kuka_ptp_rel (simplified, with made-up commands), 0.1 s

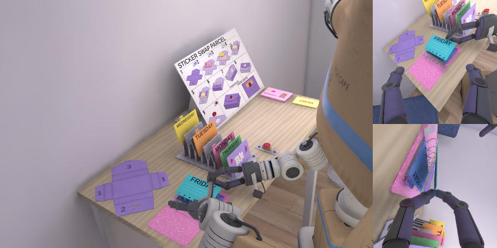R joints -19 -2 -22 80 15 21 -14, 388 -147 55, 98 13 -14, 11 22 97, 0, tips 0 -6 145, 0 6 145. L joints 26 21 -38 91 -53 -21 108, 405 18 121, 27 -75 -60, -96 -18 -21, 126, tips 0 75 146, 0 -74 147. Torso joints 608. Base. Camera 293 706 820, 15 -83 -54, -99 -11 -10

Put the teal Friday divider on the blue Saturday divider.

R: PTP_REL {A1 0.33, A2 -0.69, A3 0.00, A4 -1.26, A5 0.59, A6 0.71, A7 -0.55}
